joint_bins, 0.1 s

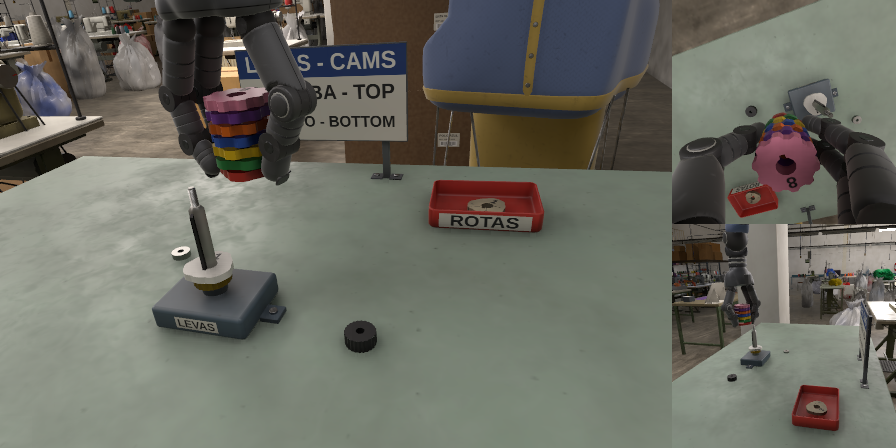R joints 120 11 -122 80 -70 33 -110, 873 -5 190, 0 0 -100, -5 -100 0, 44, tips 0 -34 176, 15 33 178, -15 32 178. Torso joints 624. Camera 1140 293 315, -70 -54 -46, -58 81 -8

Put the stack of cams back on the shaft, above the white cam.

128 131 126 129 129 128 125 48 128 128 128 128 128 128 128 128 128 129
